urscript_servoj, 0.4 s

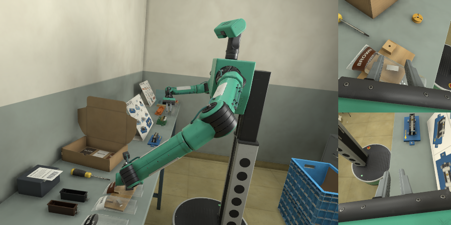R joints 8 66 -20 94 -66 84 -97, 443 -406 163, -15 73 -67, 98 20 -1, 19. L joints 39 74 -80 74 -26 51 -115, 490 508 52, 28 -70 -65, -93 -37 0, 45. Torso joints 792. Base. Camera 243 1293 623, 11 -96 -27, -99 -14 9
servoj([0.1400, 1.1585, -0.3548, 1.6378, -1.1509, 1.4670, -1.6852]) # right
rq_move(211) # right
servoj([0.6759, 1.2966, -1.3913, 1.2890, -0.4492, 0.8836, -2.0144]) # left
rq_move(152) # left
set_torso([0.792])
set_base([0.000, 0.000, 0.0000])

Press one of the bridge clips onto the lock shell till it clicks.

servoj([0.6468, 1.2562, -1.3836, 1.2327, -0.4299, 0.8925, -2.0552]) # left
rq_move(162) # left
